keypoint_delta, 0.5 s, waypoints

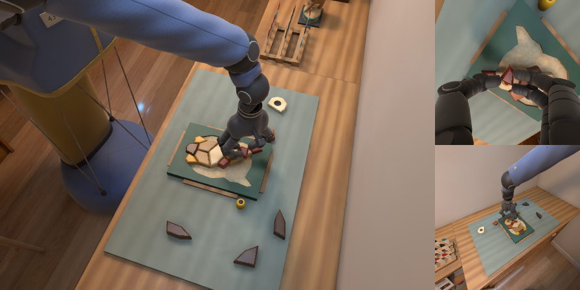R 81 823 538, 0 100 1, -95 0 -32, 19, tips 0 -23 159, 15 19 160, -15 19 160. Base. Camera 893, 0 83 56, 100 0 0

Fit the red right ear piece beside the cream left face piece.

R495517429477499506526499489t500507496i500495498m500495498 B500500500
